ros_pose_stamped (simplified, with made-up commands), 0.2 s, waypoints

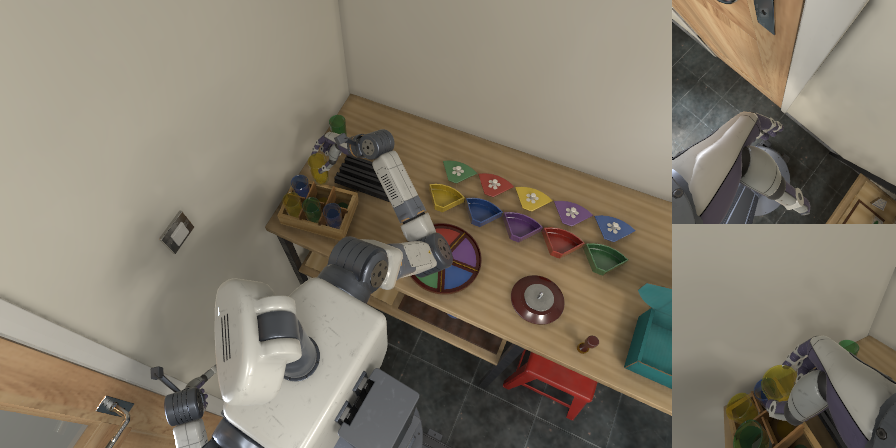R 417 -535 216, 42 56 -71, 80 -60 0, 32, tips 16 15 124, 15 79 125, 7 45 63, -10 43 56, -22 42 51. L 355 129 96, 12 -71 -70, -34 -69 64, 96, tips 15 12 123, 21 -106 124, 4 -106 125, -13 -107 122, -28 -104 102. Base. Camera -182 72 1430, 32 -33 -89, -84 -53 -10
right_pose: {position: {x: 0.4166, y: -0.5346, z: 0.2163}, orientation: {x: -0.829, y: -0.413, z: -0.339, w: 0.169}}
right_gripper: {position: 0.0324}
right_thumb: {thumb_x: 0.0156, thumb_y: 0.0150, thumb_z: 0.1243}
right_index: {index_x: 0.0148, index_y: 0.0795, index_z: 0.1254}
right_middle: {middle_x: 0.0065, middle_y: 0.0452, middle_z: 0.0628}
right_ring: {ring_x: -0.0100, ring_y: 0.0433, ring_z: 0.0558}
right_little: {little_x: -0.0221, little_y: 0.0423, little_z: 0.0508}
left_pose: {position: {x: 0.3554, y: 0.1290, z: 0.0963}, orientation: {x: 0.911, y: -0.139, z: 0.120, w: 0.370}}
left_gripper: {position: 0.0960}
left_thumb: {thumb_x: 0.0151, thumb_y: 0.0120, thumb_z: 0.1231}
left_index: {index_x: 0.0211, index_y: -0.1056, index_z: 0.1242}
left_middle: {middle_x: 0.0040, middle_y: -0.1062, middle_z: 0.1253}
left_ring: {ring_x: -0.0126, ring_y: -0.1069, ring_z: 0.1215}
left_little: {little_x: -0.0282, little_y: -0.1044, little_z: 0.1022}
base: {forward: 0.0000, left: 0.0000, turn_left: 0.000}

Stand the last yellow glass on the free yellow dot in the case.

right_pose: {position: {x: 0.4131, y: -0.5132, z: 0.2154}, orientation: {x: -0.810, y: -0.445, z: -0.335, w: 0.181}}
right_gripper: {position: 0.0169}
right_thumb: {thumb_x: 0.0174, thumb_y: 0.0301, thumb_z: 0.1222}
right_index: {index_x: 0.0159, index_y: 0.0648, index_z: 0.1235}
right_middle: {middle_x: 0.0066, middle_y: 0.0445, middle_z: 0.0625}
right_ring: {ring_x: -0.0101, ring_y: 0.0435, ring_z: 0.0558}
right_little: {little_x: -0.0218, little_y: 0.0423, little_z: 0.0507}
left_pose: {position: {x: 0.3554, y: 0.1289, z: 0.0963}, orientation: {x: 0.911, y: -0.139, z: 0.120, w: 0.370}}
